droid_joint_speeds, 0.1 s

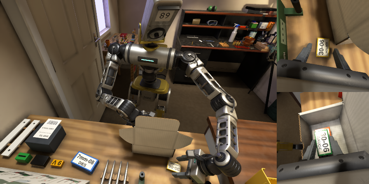R joints 46 3 -49 88 65 -86 141, 414 117 63, -11 61 -79, 98 17 0, 39. L joints 63 42 -61 57 -74 88 -92, 523 252 31, -11 -60 -79, -98 18 0, 64. Torso joints 381. Base. Camera 826 149 641, -76 -21 -61, -28 96 2

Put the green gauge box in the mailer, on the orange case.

[-0.03, 0.00, -0.01, -0.03, -0.02, 0.04, -0.04, 0.67, -0.07, 0.01, 0.00, 0.04, 0.00, -0.10, 0.05, 0.42, 0.000, 0.000, 0.000, 0.00]
